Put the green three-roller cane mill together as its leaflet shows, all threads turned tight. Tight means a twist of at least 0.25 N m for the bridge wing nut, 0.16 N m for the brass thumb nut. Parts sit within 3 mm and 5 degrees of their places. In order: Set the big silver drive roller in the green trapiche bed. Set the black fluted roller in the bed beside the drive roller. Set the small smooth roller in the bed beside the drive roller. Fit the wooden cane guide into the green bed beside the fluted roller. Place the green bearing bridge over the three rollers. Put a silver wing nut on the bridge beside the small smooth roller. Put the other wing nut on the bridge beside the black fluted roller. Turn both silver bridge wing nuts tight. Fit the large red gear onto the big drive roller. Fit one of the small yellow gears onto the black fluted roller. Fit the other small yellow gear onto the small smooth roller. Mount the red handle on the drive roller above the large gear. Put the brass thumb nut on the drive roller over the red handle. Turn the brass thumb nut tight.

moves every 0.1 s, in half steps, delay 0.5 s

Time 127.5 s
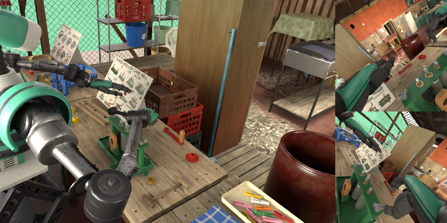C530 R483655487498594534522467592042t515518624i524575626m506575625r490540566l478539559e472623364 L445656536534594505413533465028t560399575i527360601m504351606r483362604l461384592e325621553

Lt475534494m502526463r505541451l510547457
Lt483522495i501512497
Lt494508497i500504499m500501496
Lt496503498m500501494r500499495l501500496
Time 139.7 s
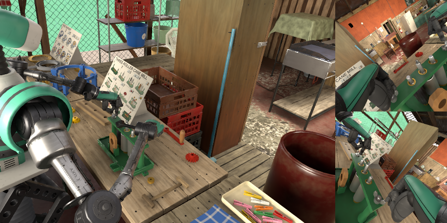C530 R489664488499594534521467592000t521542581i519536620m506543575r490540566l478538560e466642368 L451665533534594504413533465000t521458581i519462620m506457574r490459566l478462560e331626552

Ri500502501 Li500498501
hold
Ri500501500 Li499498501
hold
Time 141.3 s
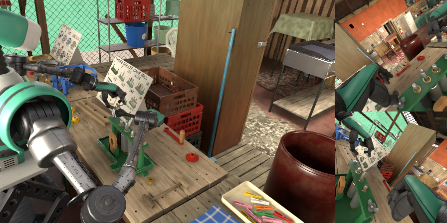C530 R489657488499594534521467592000t521544580i518547624m506543575r490540566l478538560e468640369 L451658534534594504412533465072t516496625i520406627m505413625r490459566l478461560e332624553

Rt498494526i499525505m500501518
Rt496472542i501539504m499519540l501500500
Rt495449536i505548499m500550546
Rt496453519i505531497m501560532
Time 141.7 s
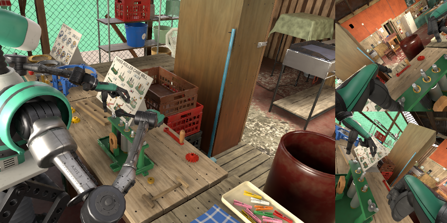C530 R489657488499594534521467592000t521544580i518548624m506543575r490540566l478538560e468640369 L451658533534594504412533465096t515512623i523399626m506394625r490459566l479461560e332624553

Rt498469502i505516497m502546511
Rt499487497i503509497m501521500l501501500
Rt500494499m500507499
Rm500502500
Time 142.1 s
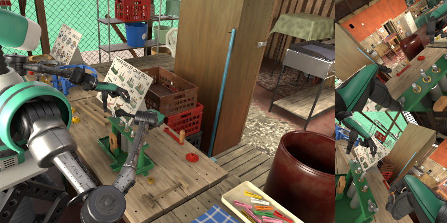C530 R489657488499594534521467592057t516510625i519592628m505573621r490540566l478538560e468640369 L451658533534594504412533465096t515512623i523399626m506394626r490459566l479461560e332624553

hold
Rt500499500
hold
R502498500t500509501i501498500m500494500 L498496502t500495502i500503500m500506500
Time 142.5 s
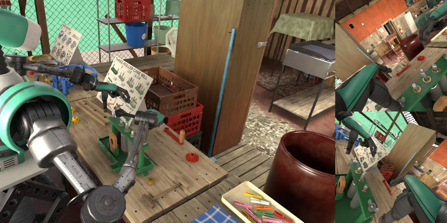C530 R489657488499594534521467592096t515489623i523601626m506606625r490540566l479539560e468640369 L451658533534594504412533465096t515512623i523399626m506394626r490459566l479461560e332624553

R508492504t500511502i501498500m500489500 L498490506t500490502i500508500m500511500
R523496509500504498500t500506501i501499499 L495488518502496498500t500489501i500508499m500511500
R541510518502508498500t500503501m500495500 L490490537506488496500t500488500m500511500
R562526526506516494500i500504498m500498500 L481492557512476493500i500505499m500505500
R574538534509526487500i500505498 L477492576517466489500m500505500
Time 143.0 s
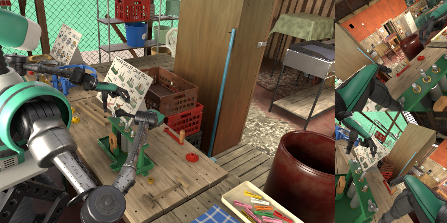C530 R489657488499594534521467592096t515488623i523600626m506605625r490540566l479539560e468640369 L451658534534594504412533465096t515511623i523400626m506395626r490459566l479461560e332624553

R580544537509534485500t500500499i500509498 L473490586521460487500t499498498m500504500
R583546541507536490500t500498500i500508498 L471488590521456485500t500494500i500507500m500508499r500500499l500500499e486510497
R585546543504536496500t500510502i500501500m500494500r500500499l500500499 L469486592521456487500t500499500i500501500m500502500r500501500l501500500e494506498
R585550543496536500500t500501499i500502499m500501500r501500500l500499500 L471486592517456489500t500489500i500504500m500505500l500500499e500508498
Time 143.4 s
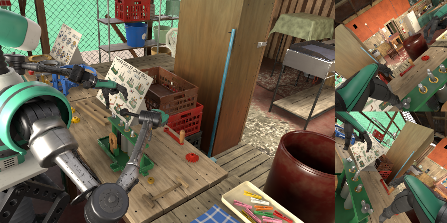C530 R497658491502593536526465590084t515497626i524595627m506596625r490540566l479539560e470641373 L449655541536593511417537459073t516496626i523409625m506408625r490459566l479461560e329624553

R585550543488534507500i500498500m500501500r501500500 L471488588513460491500t500501500i500497500m500498501r500500501l500500501e504506498
R583552545481534515500t500497498i500500499r500500501 L473490582511464491500m500499500
R581558545473536522500i501501499 L476494568508472494500
R579562543468536526500i501503498r499500500l500501500 L485496549506480496500t500503500
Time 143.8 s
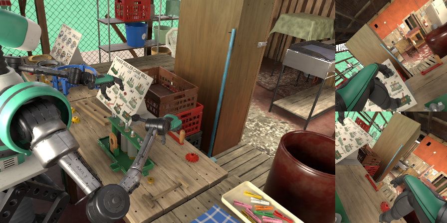C530 R515668499517591537544459580086t515497625i523601626m506594625r490540566l479539560e468652384 L444653560539585535436552443062t515492625i523415626m506414625r490460565l479461559e326626552

R566566536467532524500i501504498 L490498529504488498500
R548568527473524520500t500506501i500506499m500497500 L497500512
R525562517481516511500t500522501i500498501m500490500r500500497l500500498
R510546505490508505500t499499500i500503498m500501500r501500500l501500500 L500498498
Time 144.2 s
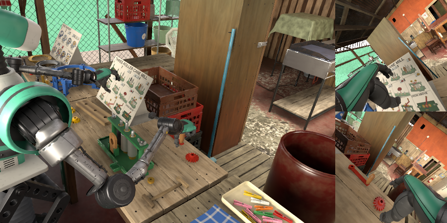C530 R533679507514597521566475571081t515499624i523595627m506595625r490540566l479538560e471655406 L439650578533580550455560434064t515492625i523413626m506413625r490460566l478461560e326627552

R502528500
Rt500487499i500502498r500500501
R500504498t500497500i500501500m500501500
Rt500498500i500497500m500501500
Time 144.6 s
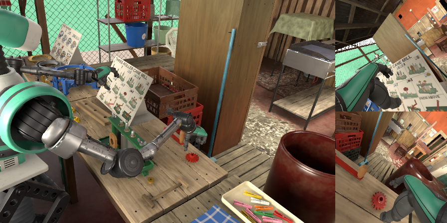C530 R543693512500600501579499561075t515505625i524598627m506592625r490540566l478539559e474649428 L438650582531579553460562432066t515493625i523413626m506413625r490460566l478461560e326627552

Rt500499500
hold
hold
R500506500500492500500
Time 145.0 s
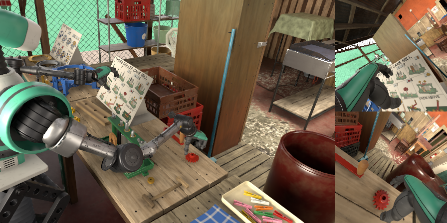C530 R543697512500600500580500560082t515500625i524598626m506595625r490540566l479539560e473649429 L438650582531579553459562433066t515493625i523413626m506413625r490460566l478461560e326627552

R500512502500482500500
R500518502500472500500
R500524502500466500500
R500532500500470500500
R498536502502478500500
R500532502
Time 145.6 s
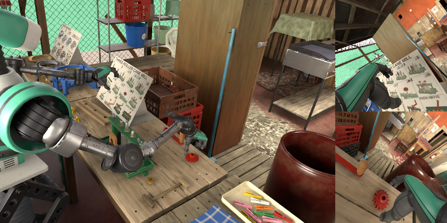C530 R543698512500600500578500563082t515499625i524595626m506596625r490540566l479539560e473649429 L438650582531579553459562433066t515493625i523413626m506413625r490460566l478461560e326627552

R500526500500496500500
R500514500
hold
hold
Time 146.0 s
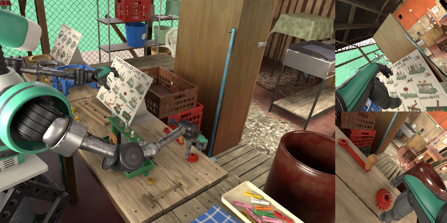C530 R543704512500600500563500578082t515499625i524595625m506596625r490540566l479539560e474648430 L438650582531579553459562433066t515493625i523413626m506413625r490460566l478461560e326627552

hold
hold
Rt500504500i500495500m500495500 L498498500498514500500
R498496498 L498498502498528500500
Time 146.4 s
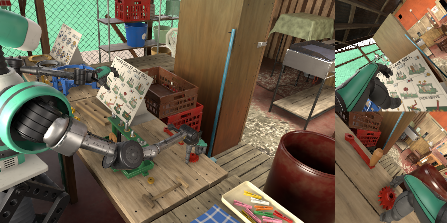C530 R544708513500600500560500580082t515499625i524595625m506596625r490540566l479539560e473648432 L438650582531579553459562433066t515493625i523413626m506413625r490460566l478461560e326627552

R498480498m500495500 L494498504498544500500
R494458498500502500500t500503500i500496500m500495500 L494498502500550500500
R478434499502506500500t500503500i500495500m500495500 L494496500502546498500
R460420496500510500500t500503500m500495500 L496496500502536498500e464476494
R442416494500510500500t500503500i500495500m500495500 L498498500500520498500
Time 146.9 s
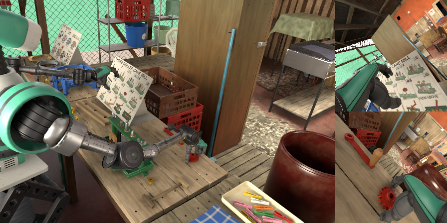C530 R543708513500600500560500580075t515501625i523591625m506592625r490540566l479539560e473648432 L438650582536579549453561436066t515493625i523413626m506413625r490460566l478461560e322626552

R429416492500510502500t500503500i500495500m500495500 L498498500500508498500
R419420493500510502500t500503500i500495500m500495500
R414422495498510502500t500503500i500495500m500495500 L500500500
R412428495498510502500t500503500i500495500m500495500
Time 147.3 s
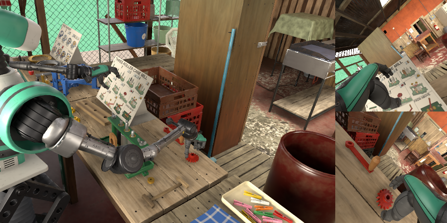C530 R538694512501600500564499577066t515505625i523586625m506586625r490540566l479539560e474650425 L438650582550579536435561455066t515493625i523413626m506413625r490460566l478461560e312621550

R410432497498510502500t500503500i500495500m500495500
R406436498498510502500t500504500i500495500m500495500e496502502
R402438500500510502500t500504500i500495500m500495500
R400440500500510500500t500504500i500495500m500495500
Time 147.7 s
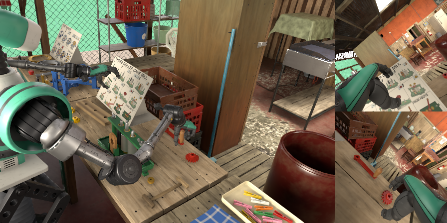C530 R523680511501600501568499573057t515508625i523580625m506581625r490540566l479539560e473653418 L437650582551579535435562456066t515493625i523413626m506413625r490460566l478461560e311620550

R398446500498510500500t500505500i500495500m500495500
R396450502498510502500t500505500i500495500m500495500
R394456504498510502500t500505500i500495500m500495500
R392464505498512502500t500505500i500495500m500495500
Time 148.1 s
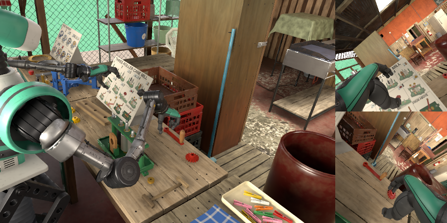C530 R504666511501600501574499568047t515512625i523574626m506575625r490540566l479539560e471654418 L438650582551579535435562456066t515493625i523413626m506413625r490460566l478461560e311620550

R394472506498512500500t500506500i500495500m500495500e481498551
R412488507500512500500t500506500i500494500m500495500e512476531
R438504506500510500500t500506500i500494500m500495500e539454512
R472522500t500506500i500494500m500495500e534468494
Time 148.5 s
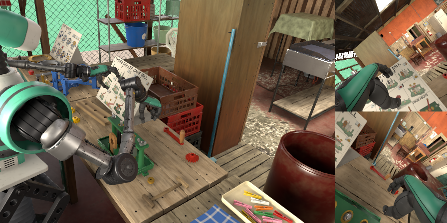C530 R480655511501600501579499561034t515518625i523567626m506568625r490540566l479539560e469656425 L438650582551579535435562456066t515493625i523413626m506413625r490460566l478461560e311620550

R492528498t500506500i500494500m500495500e513490489
R498520500t500506500i500494500m500495500
Rt500506500i500494500m500495500
Rt500506500i500494500m500494500
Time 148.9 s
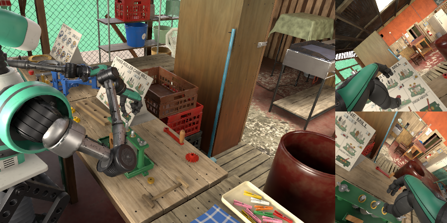C530 R465653513501600501583499555023t515524625i523561626m506562625r490540566l479539560e470651432 L437650582551579535435562456066t515493625i523413626m506413625r490460566l478461560e311620550

R500500500t500506500m500494500
Rt500506499
Rt500506499
Rt500506500
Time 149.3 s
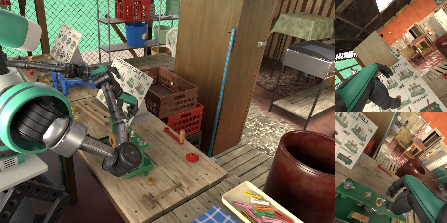C530 R464657513500600500584500555008t515532625i524554626m506556626r490540566l479539560e472650430 L438650582551579535435562456066t515493625i523413626m506413625r490460566l478461560e311621550

hold
R502498500t500499500i500505500m500505500
R520496495t500493500i500505499m500510500
R541494487t500487499i500511499m500515499
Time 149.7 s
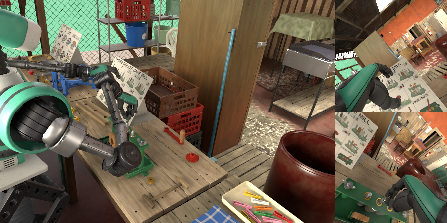C530 R464657513500600500584500555000t515538624i524550626m506551626r490540566l479539560e472650430 L438650582551579535435562456066t515493625i523413626m506413625r490460566l478461560e311620550

R569498482t500483500i500518500m500517500
R589502481t500481500i500519500m500518500
R603510482t500481500i500523500m500518500
R607518484506500496500t500481500i500521500m500518500
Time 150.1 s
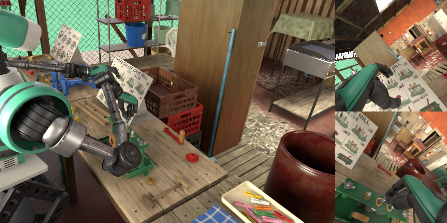C530 R465657512500600500584500555000t515539625i523553626m506555626r490540566l479539560e472650429 L437650582551579535435562456066t515493625i523413626m506413625r490460566l478461560e311621550

R605526488517500485500t500481500i500521500m500518500
R602530490530498474500i500514500m500514500
R600536492536498466500m500508500
R598542496536498464500
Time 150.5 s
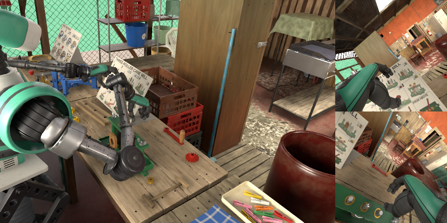C530 R482658509500600500584500555042t515518625i523573626m506576625r490540566l479539560e476648420 L438650582551579535435562456066t515493625i523413626m506413625r490460566l478461560e311620550

R594548502526496468500e493500446
R593552508515496477500e497500476
R593556514501498490500e503498512
R591560519488498505500
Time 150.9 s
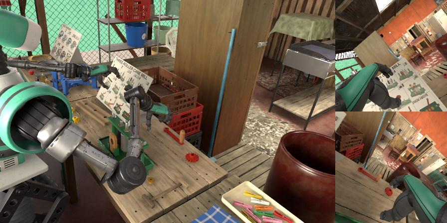C530 R504664507515597517582478554080t515499625i524595626m506595625r490540566l479539560e477648404 L438650582551579535435562456066t515493625i523413626m506413625r490460566l478461560e311621550

R592562523475498524500
R586566523466498536500
R568566524466496538500
R545566519472496532500
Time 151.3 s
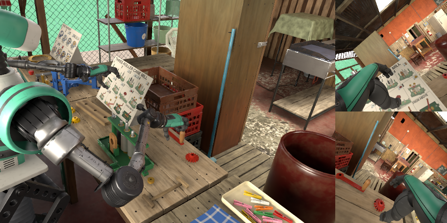C530 R524674508530592527576460552081t515499625i524595626m506595626r490540566l479539560e476648398 L438650582551579535435562456066t515493625i523413626m506413625r490460566l478461560e311621550

R521554511483498519500
R504538504492500506500
R496520500
hold
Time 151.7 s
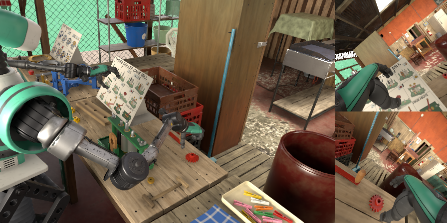C530 R541688511509599508580488559081t515499625i524595626m506595626r490540566l479539560e480644416 L438650582551579535435562456066t515493625i523413626m506413625r490460566l478461560e311620550

hold
hold
hold
R500506502500492500500
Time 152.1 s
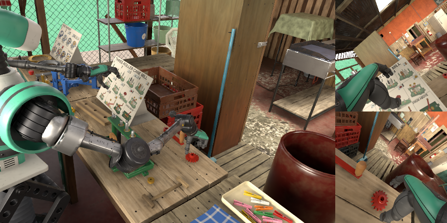C530 R544697512500600500580500560081t515499625i524595626m506595626r490540566l479539560e479643426 L438650582551579535435562456066t515493625i523413626m506413625r490460566l478461560e311620550

R500512502500482500500
R498520502500470500500
R498526500500466500500
R498534500500470500500
R498536500500478500500
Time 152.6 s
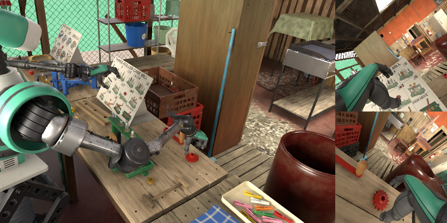C530 R543697512500600500580500560081t515499625i524595626m506595626r490540566l479539560e479643426 L438650582551579535435562456066t515493625i523413626m506413625r490460566l478461560e311620550

R498534500
R498526500
R500514500
hold
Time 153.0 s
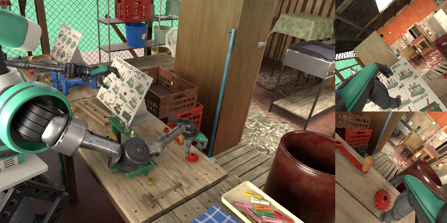C530 R543703513500600500564500577081t515499625i524595626m506595626r490540566l479539560e478643427 L438650582551579535435562456066t515493625i523413626m506413625r490460566l478461560e311620550

hold
hold
hold
Rt500503500i500497500m500495500
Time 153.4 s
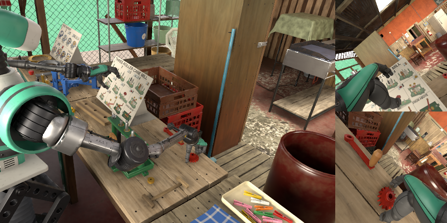C530 R543708513500600500560500580081t515499625i524595626m506595626r490540566l479539560e477644429 L438650582551579535435562456066t515493625i523413626m506413625r490460566l478461560e311620550

hold
Rt500503500i500497500
Rt500503500i500497500m500495500
Rt500503500i500497500m500495500
Rt500503500i500497500m500495500
Rt500503500i500497500m500495500
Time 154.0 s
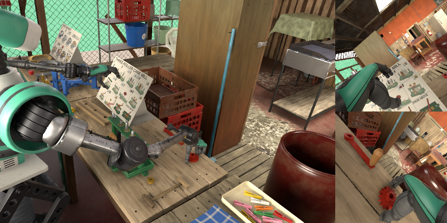C530 R543708513501600500560500580076t515501625i524593626m506592626r490540566l479539560e477644429 L438650582551579535435562456066t515493625i523413626m506413625r490460566l478461560e311620550

Rt500503500i500497500m500495500
Rt500503500i500497500m500495500
Rt500503500i500497500m500500499
Rt500503500i500497500m500501500
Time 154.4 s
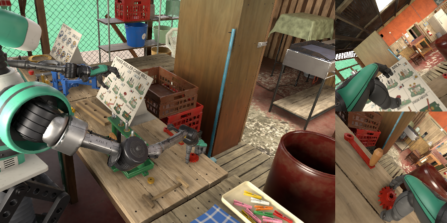C530 R543708513501600500560500580070t515504625i523590626m506587626r490540566l479539560e477644429 L438650582551579535435562456066t515493625i523413626m506413625r490460566l478461560e311620550

Rt500499500i500496500
Ri500496500
Ri500496500
Ri500501500
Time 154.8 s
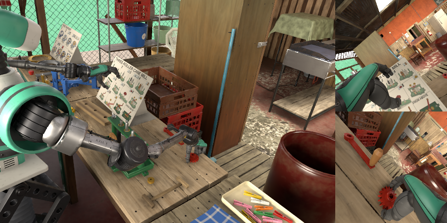C530 R543708513501600500560500580063t516507625i523587626m506582626r490540566l479539560e477644429 L438650582551579535435562456066t515493625i523413626m506413625r490460566l478461560e311620550

Rt500506500i500498500m500496500l500500499
Rt500513499i500495499m500493498r500500497l500500497
Rt501518498i500492499m500491498
Rr500500497
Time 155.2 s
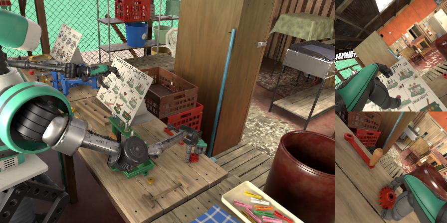C530 R543708513501600500560500580062t515506625i523582626m506584626r490540566l479539560e477644429 L438650582551579535435562456066t515493625i523413626m506413625r490460566l478461560e311620550

Rt501517498i500489499m500490499r500500497l501500498
Rm499489498l501501498
Rt501517498r500500497l501501498
Rm499490498r500500497l500500498
R498488498
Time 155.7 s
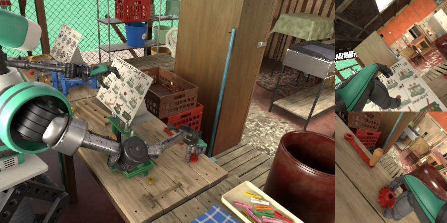C530 R543708513501600500560500580053t515512624i523580625m507580625r490540562l479539556e477644429 L438650582551579535435562456066t515493625i523413626m506413625r490460566l478461560e311620550

R498468498r500501497l500500498
R490442499
R474418500502504502500
R454408499502508502500r499501499l500501499
R438408498500510500500e515490451
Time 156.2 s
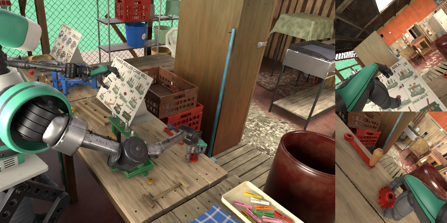C530 R543708513500600500560500580053t515511624i524579625m506579625r490540559l479540554e477644428 L438650582551579535435562456066t515493625i523413626m506413625r490460566l478461560e311620550

R424414497498510500500
R416420497500512500500r500502499l500501499
R410426497500512502500
R408430498500512502500
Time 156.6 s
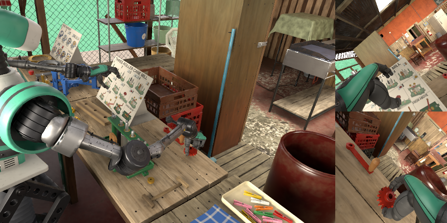C530 R536691513500600501563499578053t515511624i524579625m506579625r490541557l479541552e480643420 L438650582551579535435562456066t515493625i523413626m506413625r490460566l478461560e311620550

R406432498498510502500
R402436498498510502500
R398440500498512502500
R396444500500512502500
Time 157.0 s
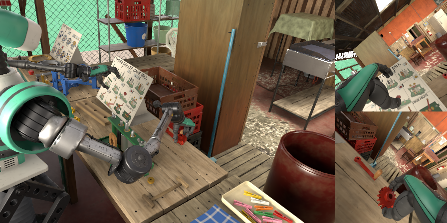C530 R521677512501600501569499573053t515511624i524579625m506579625r490543556l478542551e481642413 L438650582551579535435562456066t515493625i523413626m506413625r490460566l478461560e311620550

R394448500500512500500
R392452501498512500500e493500545
R392458501498514500500e489500555
R392464501498514502500
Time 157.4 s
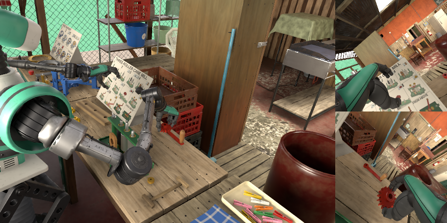C530 R502665512500600500574499567053t515511624i524579625m506579625r490543556l478542551e481642413 L438650582551579535435562456066t515493625i523413626m506413625r490460566l478461560e311620550

R404480502498512502500
R424496503500508500500
R452514503500504500500
R478524501
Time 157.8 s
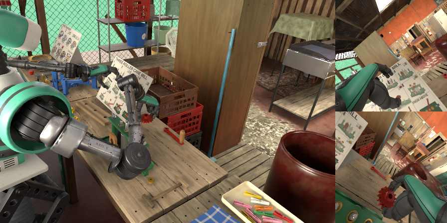C530 R477654512501600501581499559053t515511624i524579625m506579625r490543556l478542551e480643422 L438650582551579535435562456066t515493625i523413626m506413625r490460566l478461560e311620550

R494522498
R500512498
hold
Rt502518498i499491499
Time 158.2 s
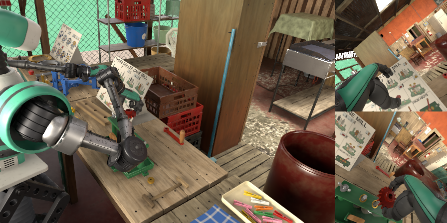C530 R464655513501600501584499555053t515511624i524579625m506579625r490543556l478542551e476645430 L437650582551579535435562456066t515493625i523413626m506413625r490460566l478461560e311620550

hold
hold
R502506498500496500500
R504516494500492502500
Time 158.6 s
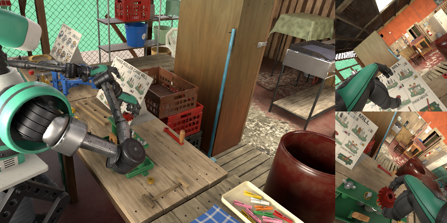C530 R464658513500600500584500555053t515511624i524579625m506579625r490543556l478542551e475646429 L438650582551579535435562456066t515493625i523413626m506413625r490460566l478461560e311620550

R506522492500490502500
R504518494502492502500
R502514496500492500500
R502510498500494500500
